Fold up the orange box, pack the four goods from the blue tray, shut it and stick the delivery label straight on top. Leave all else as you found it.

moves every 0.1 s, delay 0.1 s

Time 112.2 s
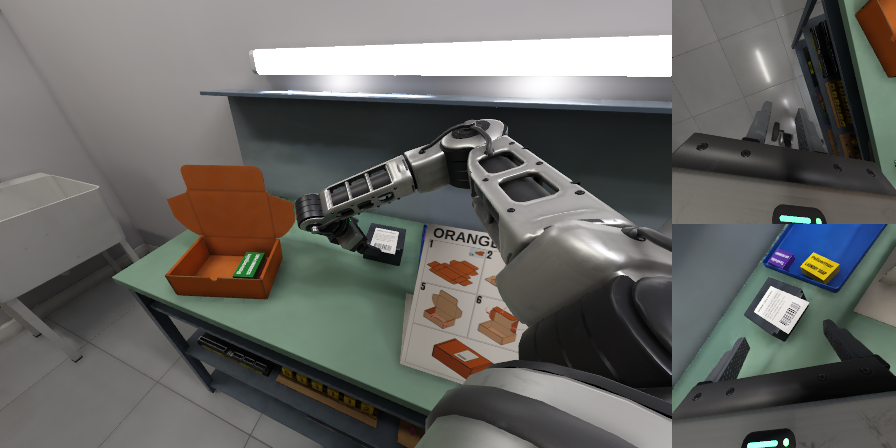C535 R527596371560566546539526412104e559529334 L401566255480594527580500559034e386517173 E463534

R554507508501517513500
R554510507500519514500
R553512507497521515500
R549513506495522516500
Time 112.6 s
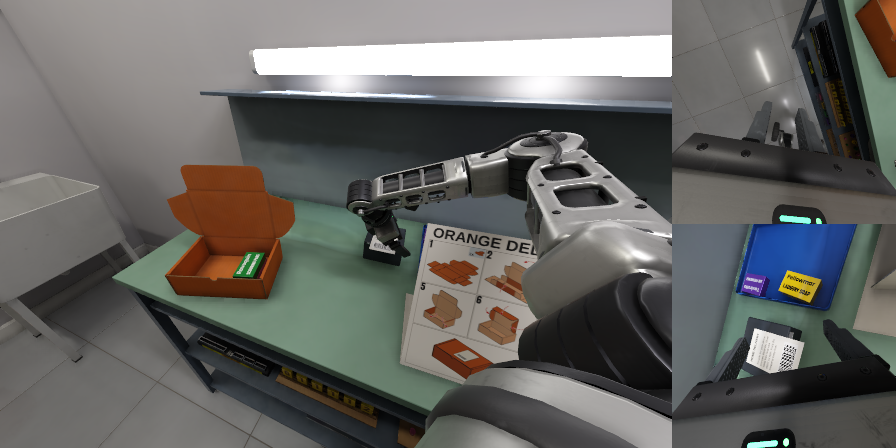C534 R551600374555578528505530405104e580532326 L401566255480594527580500559034e386517173 E463534

R544514504494522516500
R539515502492522516500
R534515502490523515500
R530515501489523514500
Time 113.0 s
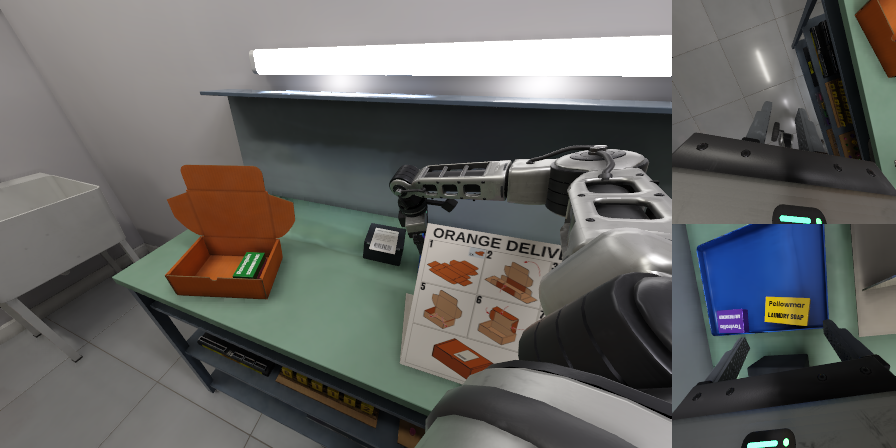C534 R569606375540592500466515407104e589535320 L401566255480594527580500559034e386517173 E463534

R524514500489520513500
R514508500493512508500
hold
hold
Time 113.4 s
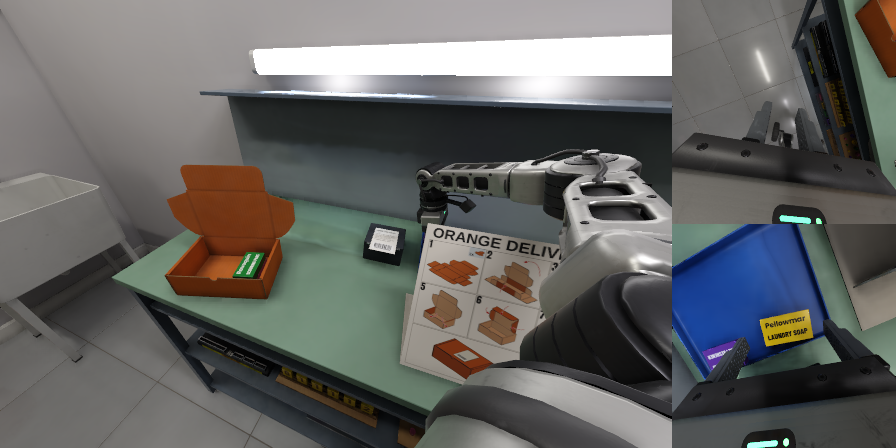C535 R576610375526595484447500415104e588536321 L401566255480594527580500559034e386516173 E463534

hold
R500513500500501500500e496500504
R499526500e492502508
R499529500
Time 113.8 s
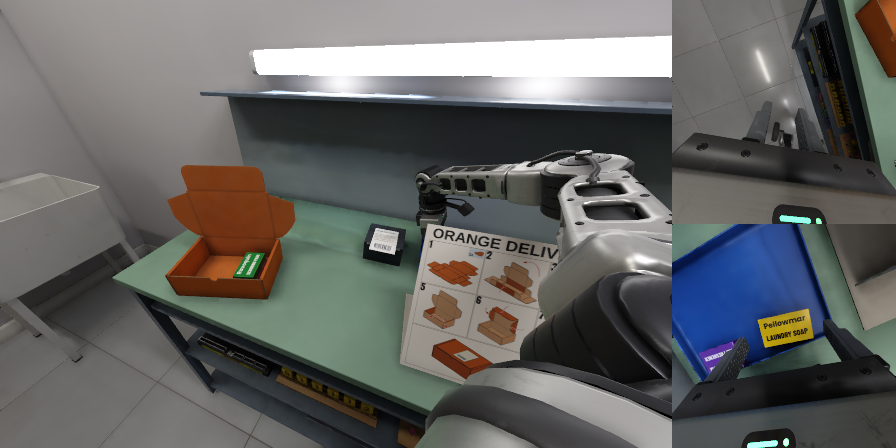C534 R576616375526595483447500415104e586537322 L401567255480594527580500559034e386517173 E463534

R500526501
R500522500
R500517500
R500509500
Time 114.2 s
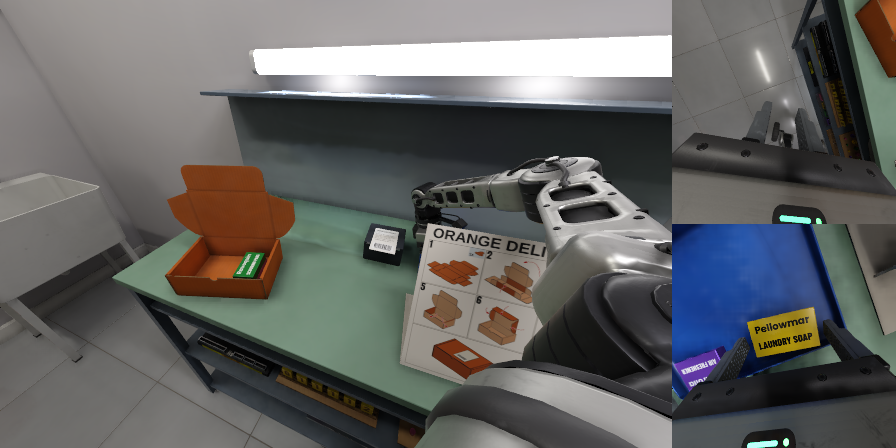C535 R576626375526595483447500415104e583540324 L401566255480594527580500559034e386517173 E463534

R499503500
hold
R500500500500500500497
hold
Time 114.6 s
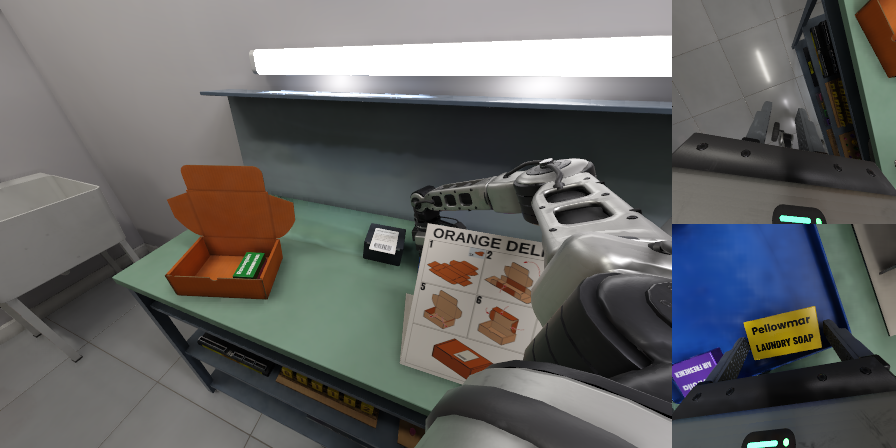C535 R575627375526595483447500415101e583540324 L401566255480594527580500559034e386517173 E463534

R500500500500500500497
hold
R500500500500500499497
hold
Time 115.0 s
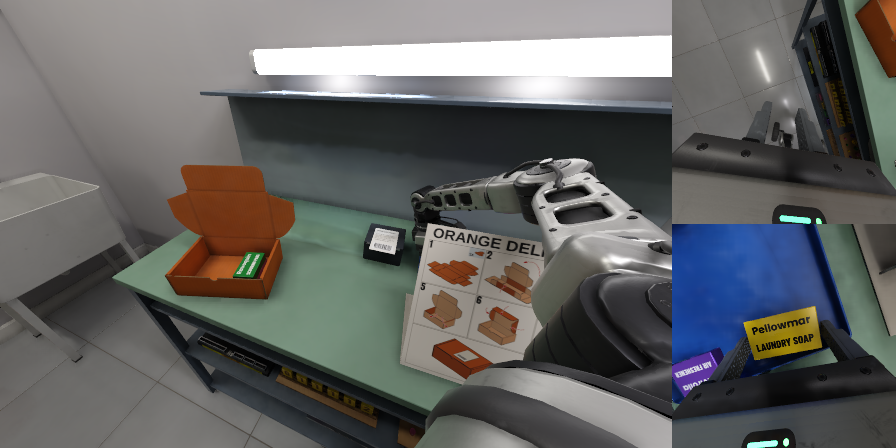C535 R575627375526595483447500415095e582540325 L401566255480594527580500559034e386517173 E463534

R500500500500500500497
hold
R500500500500500500497
hold
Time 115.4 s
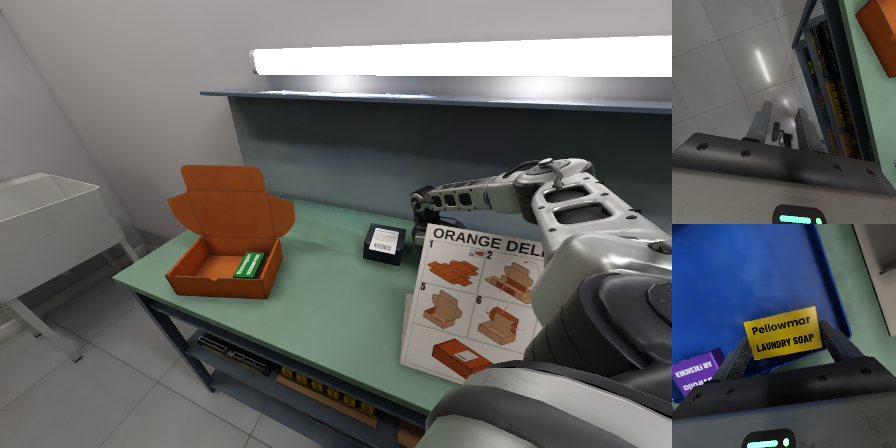C535 R575627375526595483447500415090e582540325 L401566255480594527580500559034e386517173 E463534

R500500500500500500497
hold
R500497500
R500481500
R500464500
R500456500
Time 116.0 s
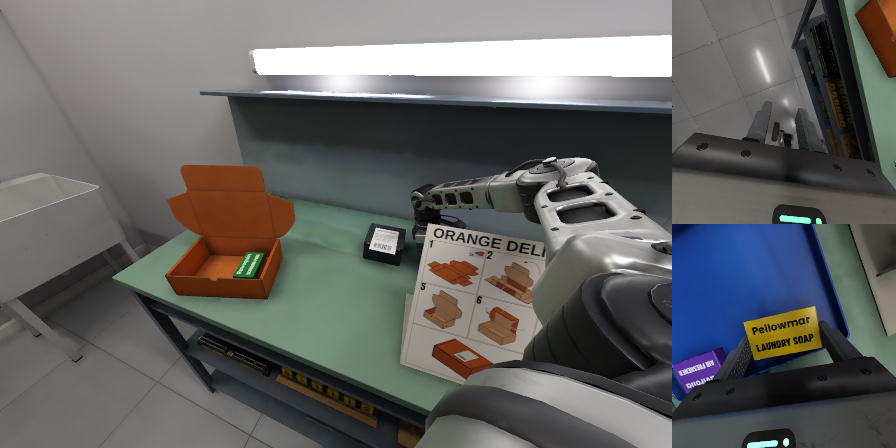C535 R575621375526595484447500415090e585538322 L401566255480594527580500559034e386516173 E463534

R500456500
R500457500
R500460500
R500475500
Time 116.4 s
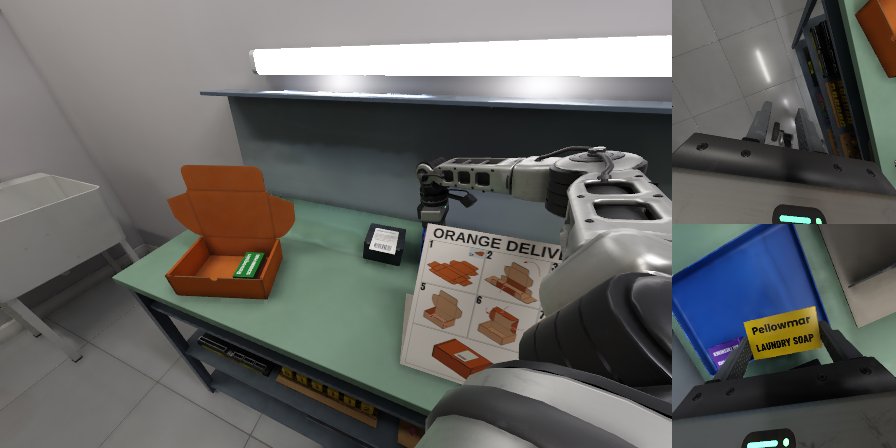C535 R575602375526595484447500415090e590534319 L401566255480594527580500559034e386516173 E463534

hold
hold
R500500500
B500500501
